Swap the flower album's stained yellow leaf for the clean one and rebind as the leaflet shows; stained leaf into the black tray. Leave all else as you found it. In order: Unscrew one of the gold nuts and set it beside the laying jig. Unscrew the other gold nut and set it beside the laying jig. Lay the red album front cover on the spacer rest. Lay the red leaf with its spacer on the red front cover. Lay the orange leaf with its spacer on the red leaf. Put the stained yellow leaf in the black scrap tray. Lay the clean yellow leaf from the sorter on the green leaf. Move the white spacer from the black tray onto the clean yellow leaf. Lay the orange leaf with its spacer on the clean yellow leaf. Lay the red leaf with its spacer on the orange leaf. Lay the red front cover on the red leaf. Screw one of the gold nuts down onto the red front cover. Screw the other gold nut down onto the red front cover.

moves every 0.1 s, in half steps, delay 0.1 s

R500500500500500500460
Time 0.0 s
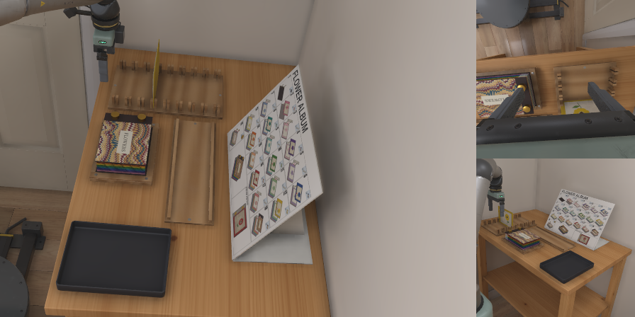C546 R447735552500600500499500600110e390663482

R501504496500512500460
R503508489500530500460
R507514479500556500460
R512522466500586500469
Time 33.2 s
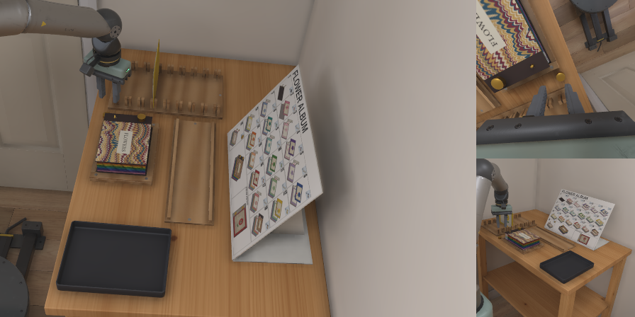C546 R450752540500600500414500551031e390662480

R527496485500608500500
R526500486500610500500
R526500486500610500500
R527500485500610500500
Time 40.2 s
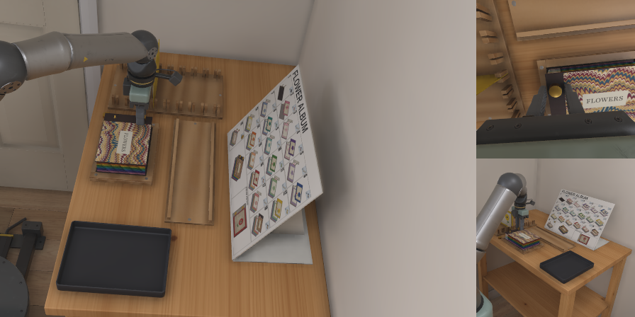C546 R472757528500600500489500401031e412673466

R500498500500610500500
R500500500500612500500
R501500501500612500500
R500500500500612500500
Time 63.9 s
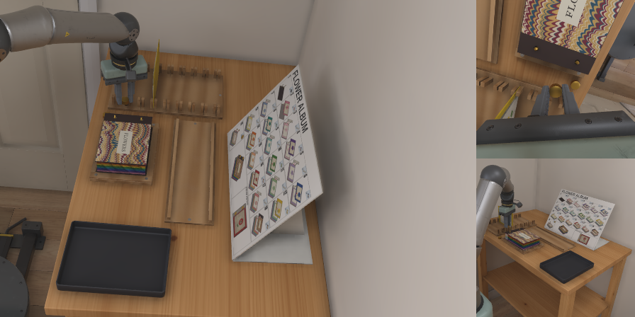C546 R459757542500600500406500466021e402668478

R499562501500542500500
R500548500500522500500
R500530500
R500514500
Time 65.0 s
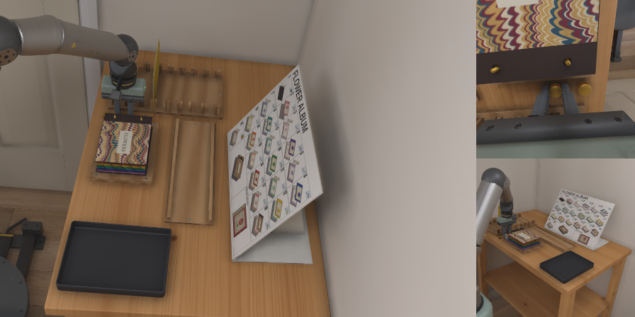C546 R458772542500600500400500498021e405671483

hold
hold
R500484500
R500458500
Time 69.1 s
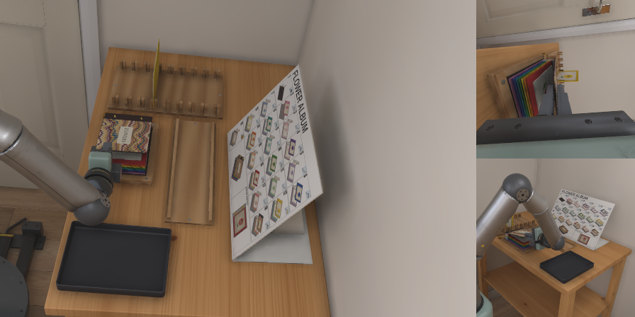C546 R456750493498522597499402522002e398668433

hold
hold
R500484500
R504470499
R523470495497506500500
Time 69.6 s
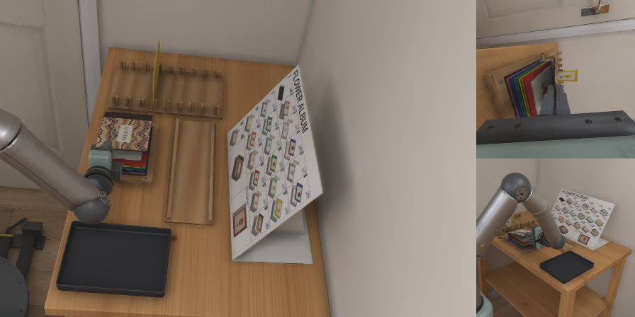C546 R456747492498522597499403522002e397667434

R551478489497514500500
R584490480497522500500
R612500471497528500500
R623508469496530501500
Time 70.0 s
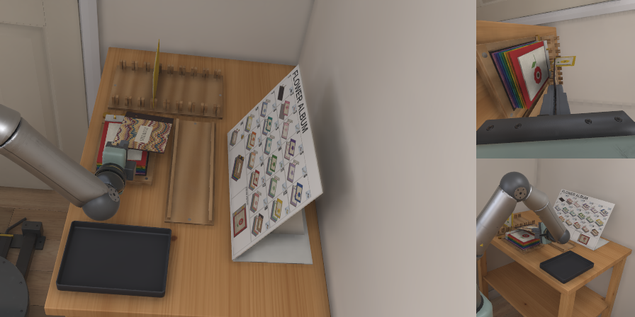C546 R473744488512525596503403525002e399668434

R615518471496530501500
R574542481497520500500
R533562490499510499500
R511554497
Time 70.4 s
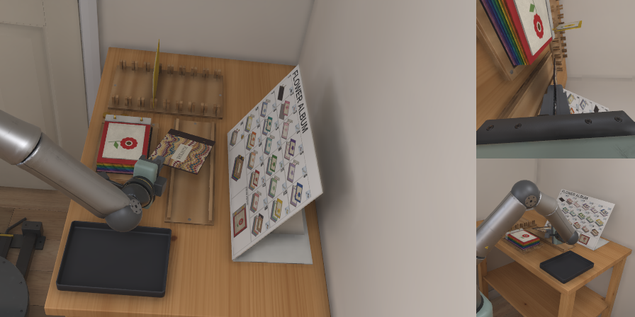C546 R490750484525528593508404527002e406674432

R503534500
R499514501
hold
hold
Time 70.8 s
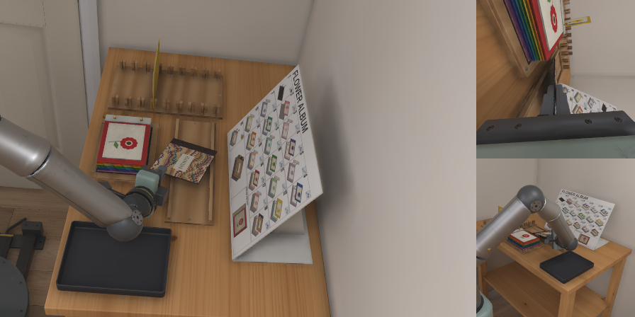C546 R491757484527528592508404527002e410678429

R500500500
R500500500500500500540
R500500500500500500540
R500500500500500500540
R500500500500500500540
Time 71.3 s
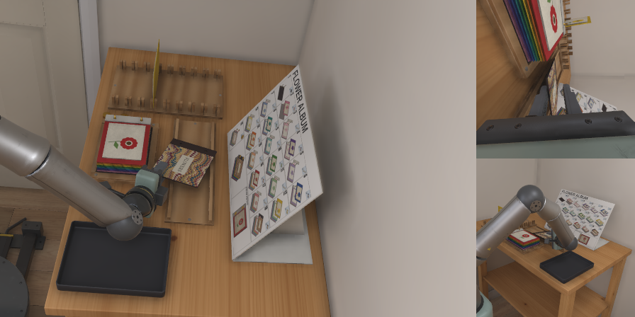C546 R490757484526528592508404527040e410678430

R500500500500500500540
R500500500500500500526
hold
hold
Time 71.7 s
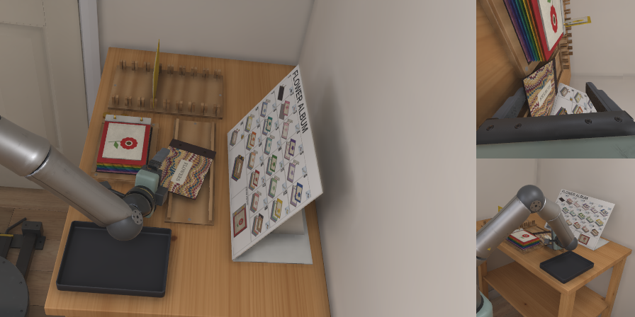C546 R490757484526528592508404527105e410678430

R499500496
R495500480491500503500
R490494467480502505500
R490464484470508512500
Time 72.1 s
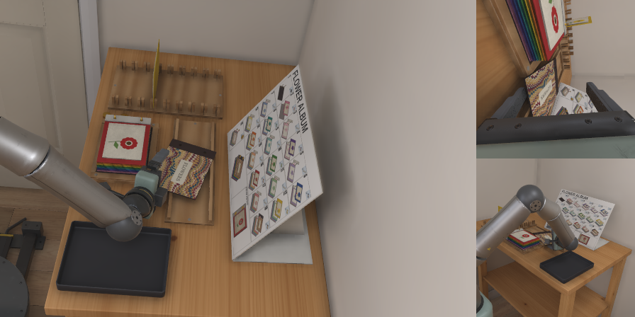C546 R490757482526530592509405529105e409677430

R491438511463516522500
R484442538461532535500
R477462551464548544500
R471476553468552542500
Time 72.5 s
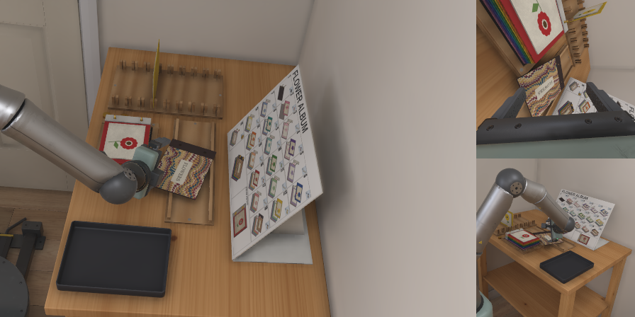C546 R487747483530557577529418549105e395663444

R471488548470548538500
R471494545471544537500
R468500548474544537500
R464510549474546537500
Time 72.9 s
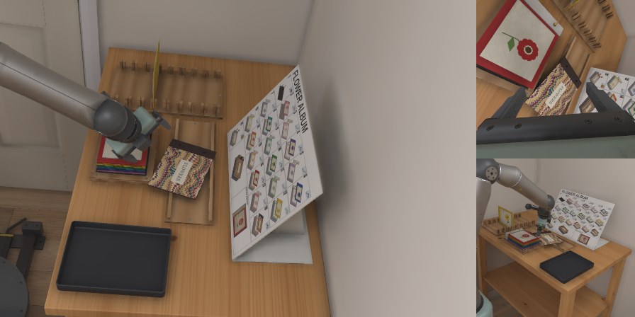C546 R481743494532582548568445548105e381656458

R460518551471548537500
R451526553469550539500
R444534560467554544500
R450542555470548538500
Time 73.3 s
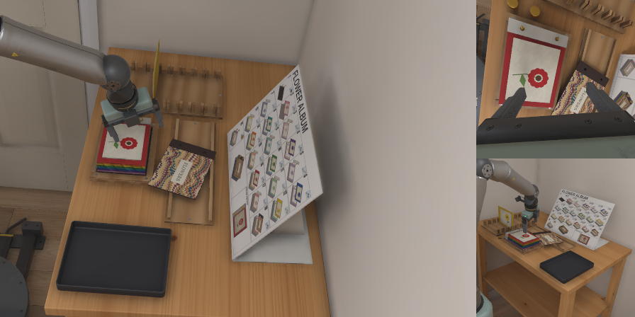C546 R472747506519596519593476527105e381657468

R466550539479534527500
R480548520489520514500
R493536507
R499520501
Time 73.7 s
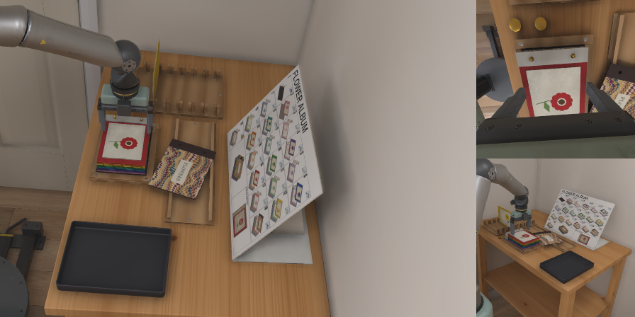C546 R464757515500600500600500503105e390661477

R500510500
hold
hold
R500500500500500500481
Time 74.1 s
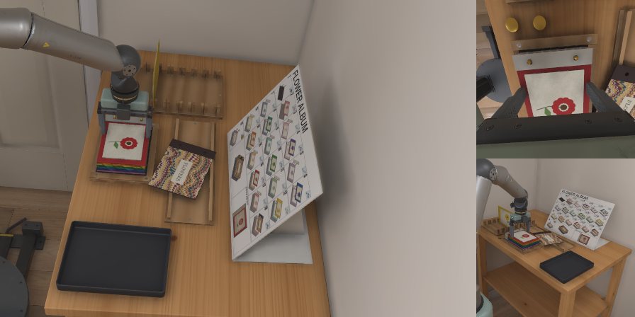C546 R464760515500600500600500502105e391662478

hold
hold
hold
R500498500
R500484500
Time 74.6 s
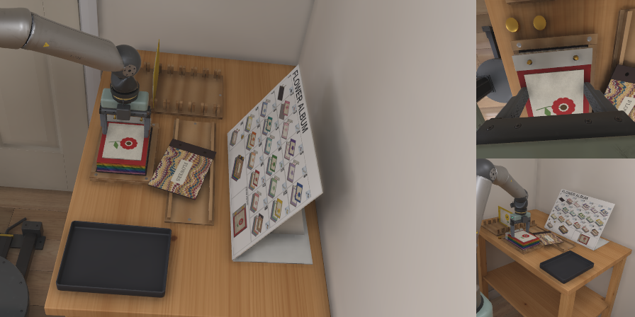C546 R463760515500600500600500502095e391662478

R501472499
R510470496500502500500
R526474492500506500500
R552486482500512503500
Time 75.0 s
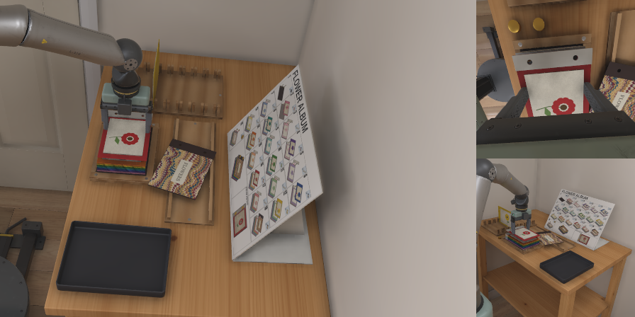C546 R466754514500600500600500500095e390661477

R579496475500516503500
R596500470500520500500
R598500468500522500500
R599500467500522500500
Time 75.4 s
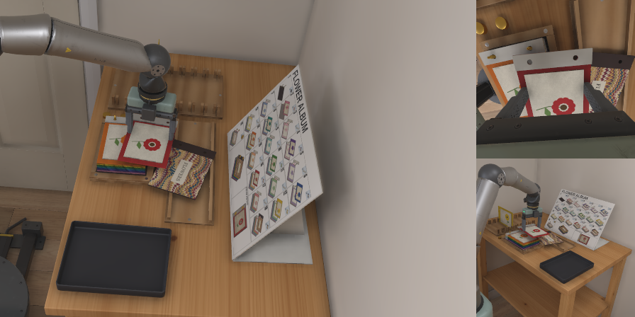C546 R483753509499600500599501488095e400667478

R596504467500520500500
R579518472499516499500
R560536481499512499500
R533548490
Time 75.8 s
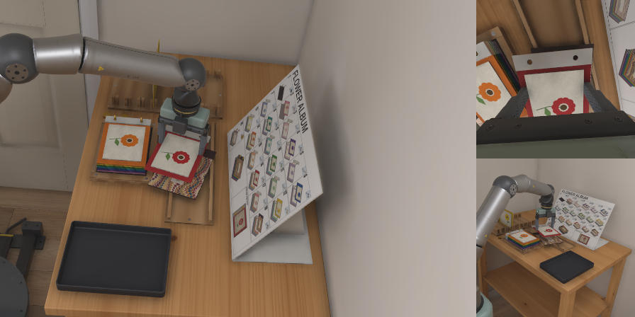C546 R503757502498600499596501473095e418681480

R511554497501502499500
R499544501
R497528500
R500512500
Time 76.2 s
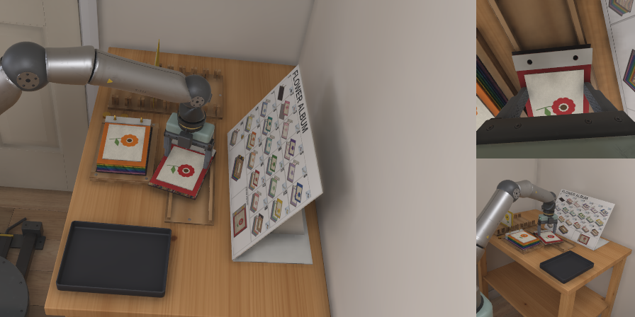C546 R504766501499600500596501472095e420684480

R500504500
hold
hold
R500500500500500500510
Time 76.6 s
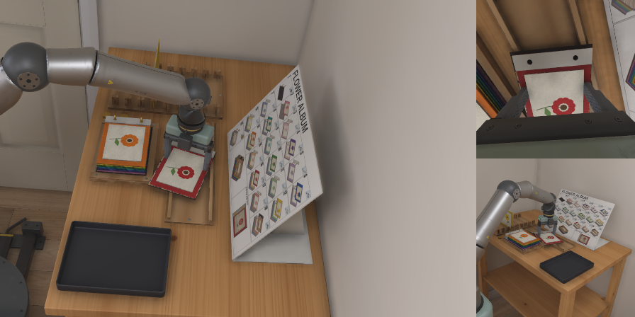C546 R505767501499600500596501472095e420684480

hold
hold
hold
R500482500
R499450501
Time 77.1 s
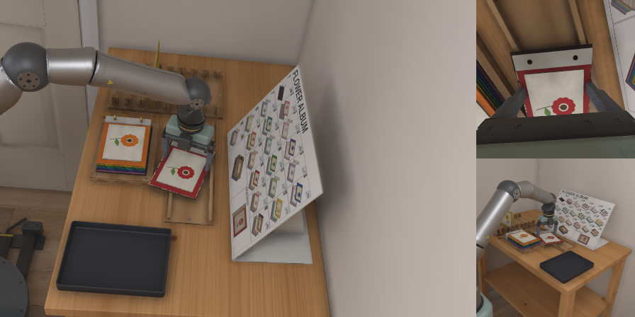C546 R505767501499600500596501472105e420684480

R479432507500496500500
R445434518500488500500
R412452530500482500500
R392478536500478500500
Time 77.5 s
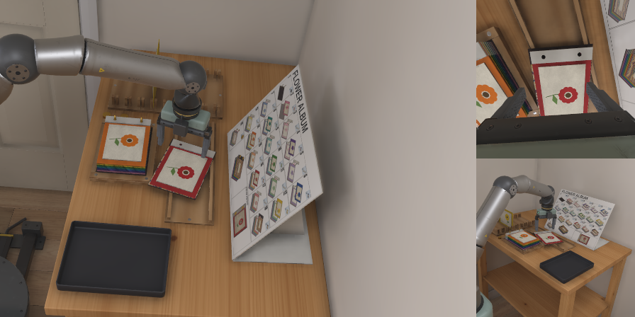C546 R499755503499600500597501476105e414677480

R384498539500474500500
R382500537500474500500
R398512533500478500500
R428536523500486500500
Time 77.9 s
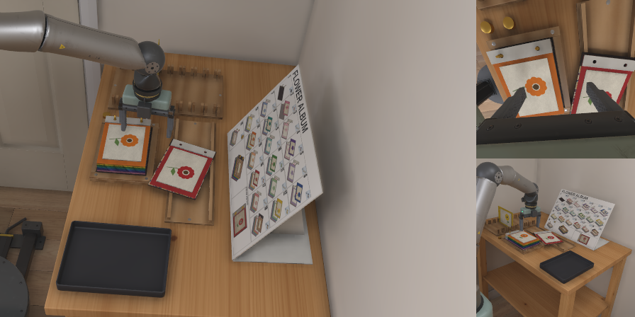C546 R474752511500600500600500495105e395664478

R460546514500492500500
R486536506e507502499
R499520501
R501510499
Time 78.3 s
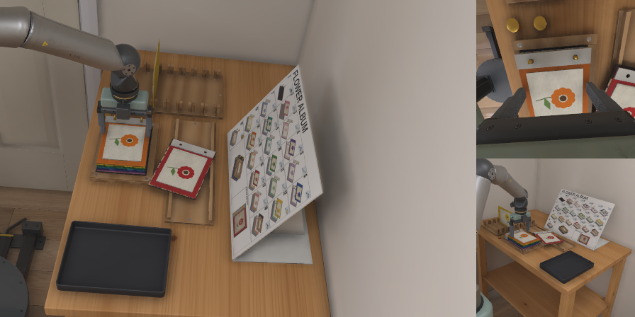C546 R464760515500600500600500502105e391662478

hold
hold
R500500500500500500481
hold
